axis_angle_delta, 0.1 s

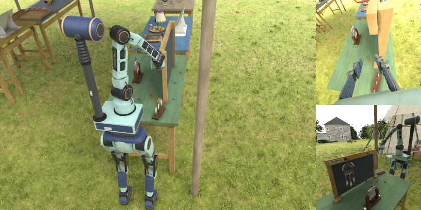R 448 -130 398, 68 24 -69, 34 -94 1, 46. Base. Camera -1168 -524 1360, 76 19 -62, 20 -98 -5

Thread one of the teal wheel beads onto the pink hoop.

position: 0.2 -5.8 -0.1; rotation: 0.02 0.98 0.19 0.5
base: 0.0 0.0 0.0
